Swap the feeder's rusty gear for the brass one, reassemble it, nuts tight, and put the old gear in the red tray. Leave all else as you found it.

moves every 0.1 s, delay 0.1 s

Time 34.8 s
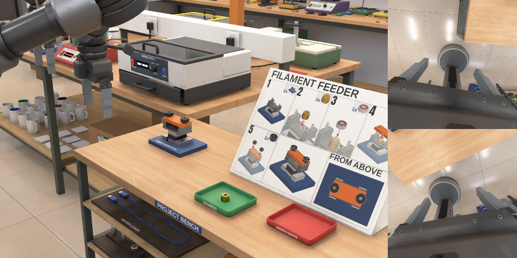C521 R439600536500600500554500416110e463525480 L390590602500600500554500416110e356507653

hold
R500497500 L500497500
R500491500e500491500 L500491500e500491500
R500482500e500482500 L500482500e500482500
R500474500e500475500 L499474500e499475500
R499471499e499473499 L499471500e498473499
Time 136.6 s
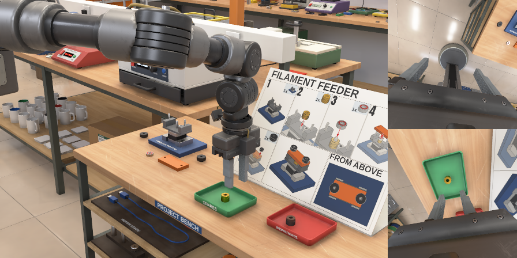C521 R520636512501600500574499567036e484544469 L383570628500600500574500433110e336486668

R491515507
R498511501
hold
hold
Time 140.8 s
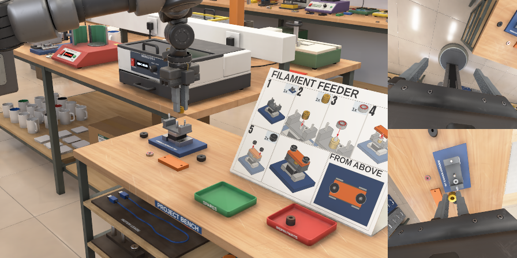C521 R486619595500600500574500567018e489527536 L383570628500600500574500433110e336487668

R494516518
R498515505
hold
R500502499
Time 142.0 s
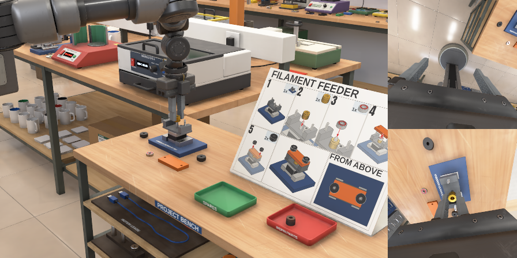C521 R484630602500600500574500567018e486535546 L383570628500600500574500433110e336487668

R500514500
R500513500e499506503
R500508500e499502502
hold
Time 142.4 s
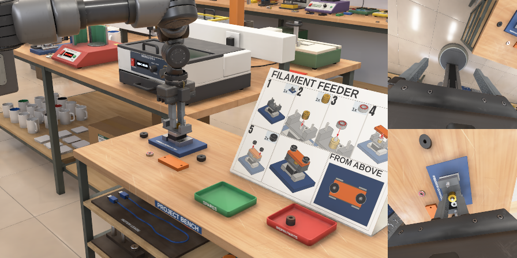C521 R484635602500600500574500567018e486538547 L383570628500600500574500433110e336487668

hold
hold
hold
R500502500500500500518
hold
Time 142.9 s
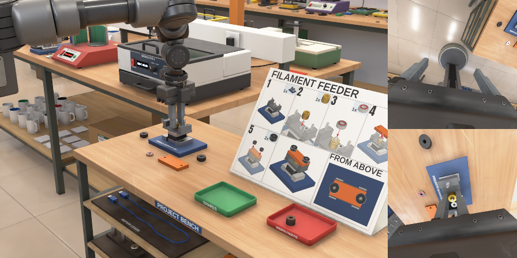C521 R484635602500600500574500567018e486538547 L383570628500600500574500433110e336487667

hold
hold
R499495500
R499486500
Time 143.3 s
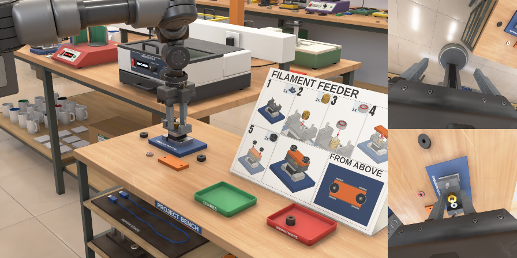C521 R484636602500600500574500567036e486538547 L383570628500600500574500433110e336487667

R499473499
R498461498
R489461490
R475471478
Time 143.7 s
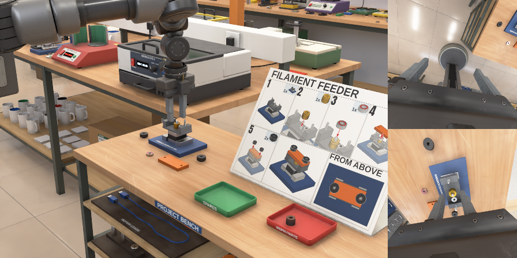C521 R484627601500600500574500567036e486533546 L383570628500600500574500433110e336487667

R463489466e507490477
R459502462
R463517466
R472535474
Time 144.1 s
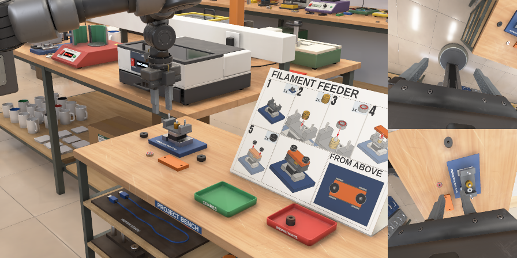C521 R472620591501600501574499567036e489528537 L383570628500600500574500433110e336486668

R483547485
R493551493
R498544498e500527507
R500532500e498521507
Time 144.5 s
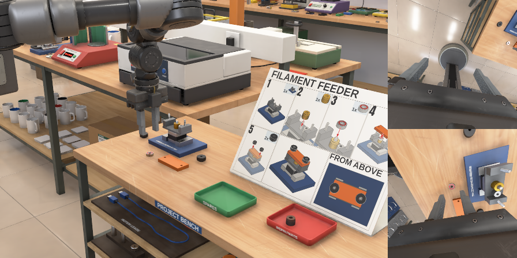C521 R465635584500600500574500567036e490539536 L383570628500600500574500433110e336486668

R499519500e499512503
R499508500
hold
hold
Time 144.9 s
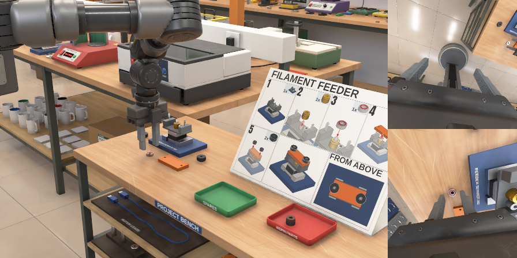C521 R464645584500600500574500567036e489545538 L383570628500600500574500433110e336487668

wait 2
R500506500
R500512499
R500516499
R500514499
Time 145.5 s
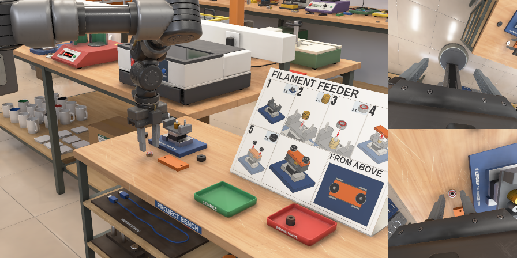C521 R464647584500600500575500567036e489547538 L383570628500600500574500433110e336487668

hold
R499504500
R500500500500500500500
hold
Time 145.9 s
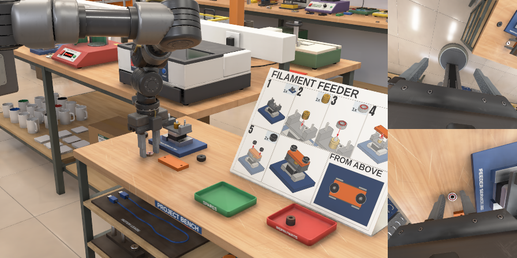C521 R464650584500600500574500567036e489549538 L383570628500600500574500433110e336487668

hold
R500500500500500500464
hold
hold
hold
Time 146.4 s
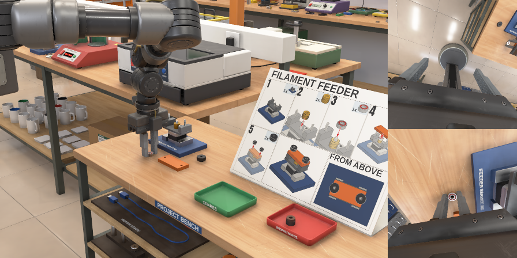C521 R465650584500600500574500567021e489549538 L383570628500600500574500433110e336487668

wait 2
R500495500
R500485500
R500470500
R499456500e501468495
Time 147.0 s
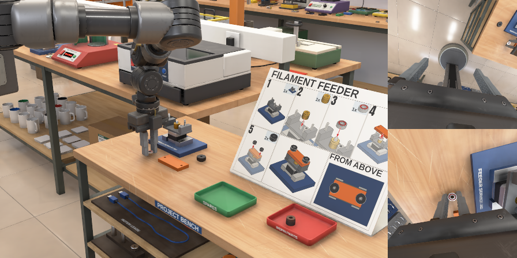C521 R465648584500600500574500567021e489547538 L383570628500600500574500433110e336487668

R503445503e501461494
R508442507e498459497
R519450517
R531467529
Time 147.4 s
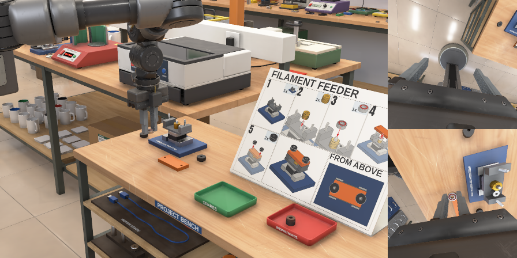C521 R466630585500600500574500567021e490534536 L383570628500600500574500433110e336487668

R540484537
R543495539
R535503531
R520512518
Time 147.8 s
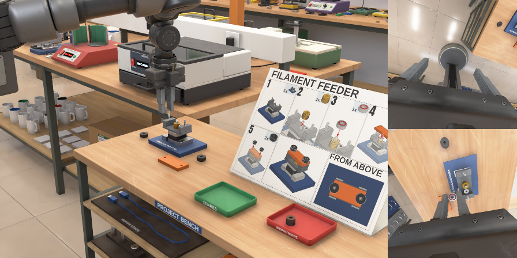C521 R481621599499600499574501567021e487529544 L383570628500600500574500433110e336487668

R508514506
hold
hold
hold
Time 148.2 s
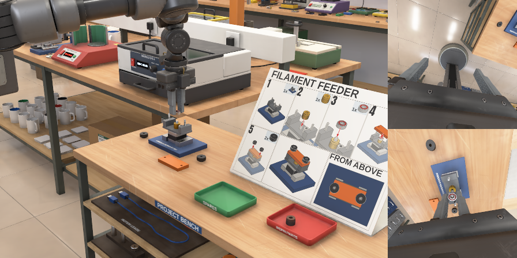C521 R484625601500600500574500567021e486532545 L383570628500600500574500433110e336487668

hold
hold
hold
R500506500e499502503
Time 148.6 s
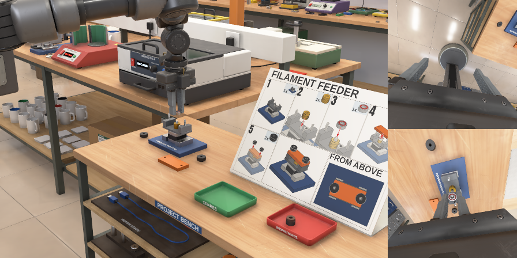C521 R484625601500600500574500567021e486532545 L383570628500600500574500433110e336487668

R500512500e499504503
R500516500
R500514500
R500511500
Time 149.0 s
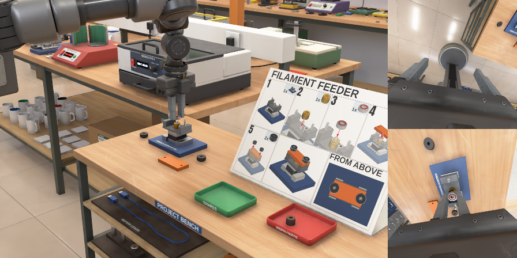C521 R484630602500600500574500567021e486534546 L383570628500600500574500433110e336487667

R500509500
R500506500
hold
hold
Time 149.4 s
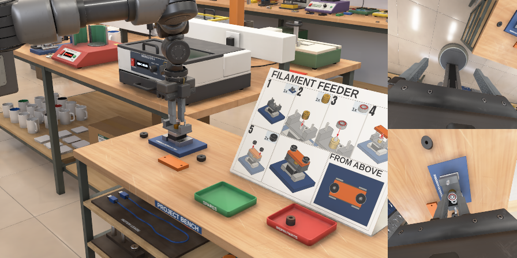C521 R484632601500600500574500567021e486536547 L383570628500600500574500433110e336487667

hold
R500501500500500500535
hold
hold
hold
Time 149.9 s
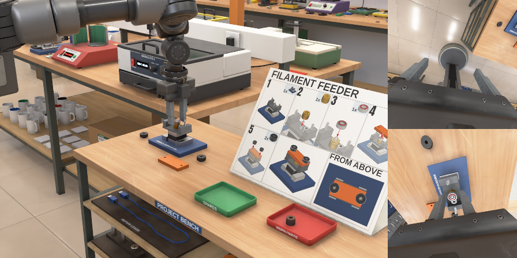C521 R484632601500600500574500567042e486536547 L383570628500600500574500433110e336487667

R499500500
hold
R499496500
R500488500
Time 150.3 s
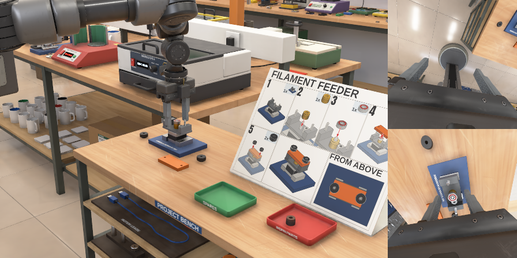C521 R484632601500600500574500567056e486536547 L383570628500600500574500433110e336487667

R500476499
R500463496
R499463485
R498474467
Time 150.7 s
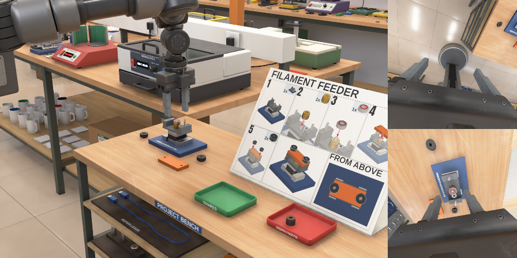C521 R484622601500600500575500567056e486531545 L383570628500600500574500433110e336487667

R497489451e512490455
R498496444
R498504444
R497512447
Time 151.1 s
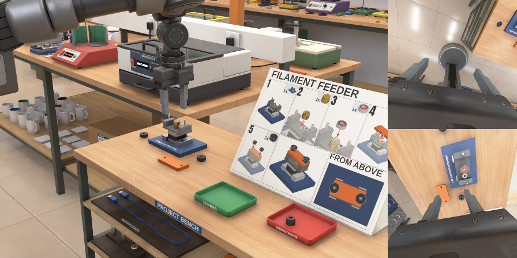C521 R483617583501600500574499567056e490526530 L383570628500600500574500433110e336487668

R497526457
R498539471
R499549486e503528496
R500549495e501527507
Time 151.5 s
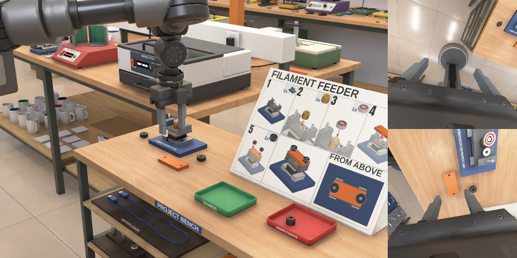C521 R482631568500600500575500567056e493535515 L383570628500600500574500433110e336487668

R500542499
R499529500
R499517500
hold
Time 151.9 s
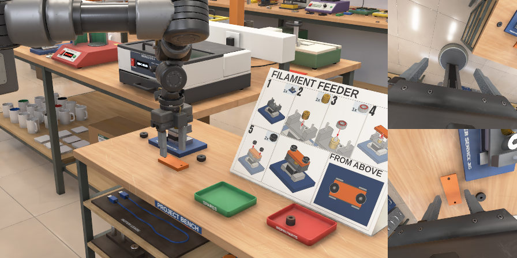C521 R482643568500600500574500567056e493542518 L383570628500600500574500433110e337486668

R500502500
hold
hold
R500506500
R500513500
